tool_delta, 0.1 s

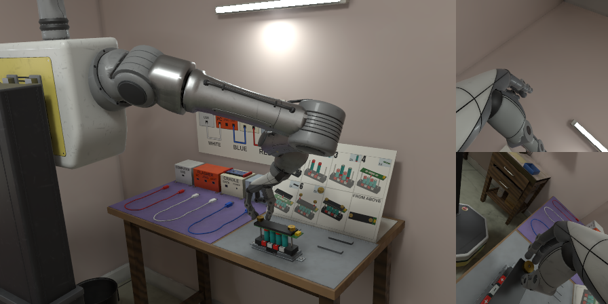R 72 554 1237, 2 100 0, -86 2 52, 27, tips 15 29 134, 26 72 135, 7 72 135, -11 43 71. L -430 54 1621, 92 -17 36, 40 36 -84, 104, tips 9 10 133, 25 -112 135, 7 -113 135, -11 -113 131. Base. Camera 662, -2 27 96, 100 6 0

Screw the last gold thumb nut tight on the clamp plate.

R499502498499501442501t500500500r500500500 L500500500500500500500
